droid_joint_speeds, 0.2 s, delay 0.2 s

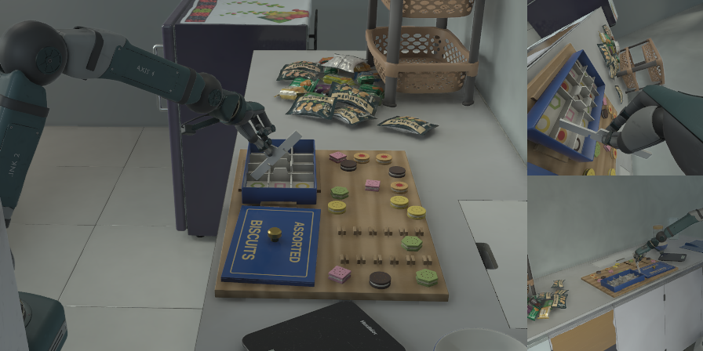R joints 40 20 101 5 -33, 548 -419 148, 7 -48 -87, 95 -23 20, 0, tips 15 40 125, 17 53 126, 6 44 65. Torso joints 535. Base. Camera -873 -536 783, 89 8 -44, 9 -100 -1

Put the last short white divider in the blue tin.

[-0.22, -0.02, 0.06, -0.08, -0.45, 0.99, 0.000, 0.000, 0.000, 0.000, 0.000, 0.000, 0.000, 0.000, 0.000, 0.000, 0.000, 0.000, 0.00]
